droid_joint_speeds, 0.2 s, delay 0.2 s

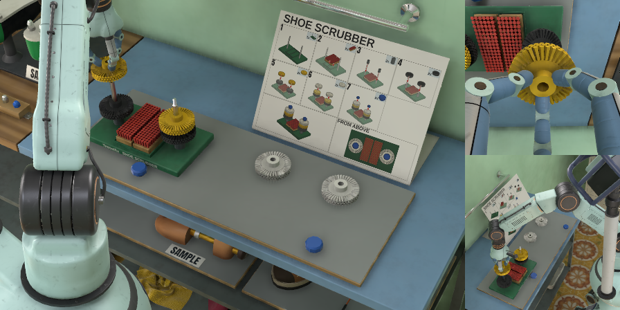R joints -45 36 80 -6 58 -23, 401 412 222, 0 1 -100, 32 95 1, 23, tips 0 -20 146, 18 10 146, -16 9 146. Torso joints 280. Base. Camera -464 -836 1274, 52 52 -68, 68 -73 -4

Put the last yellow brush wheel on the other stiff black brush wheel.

[0.01, 0.08, 0.05, -0.01, -0.13, 0.01, 0.94, 0.000, 0.000, 0.000, 0.000, 0.000, 0.000, 0.000, 0.000, 0.000, 0.000, 0.000, 0.000, 0.00]
